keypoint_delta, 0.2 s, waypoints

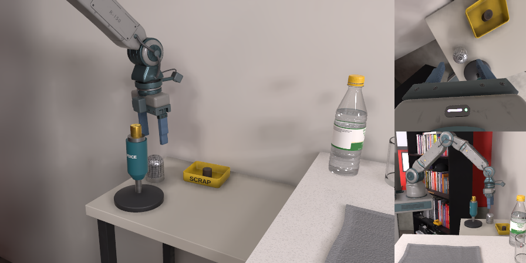R -114 330 943, 6 100 5, 66 0 -75, 77. Camera 1260, 0 32 95, 100 -1 0

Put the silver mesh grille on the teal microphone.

R505529504487500489489500491
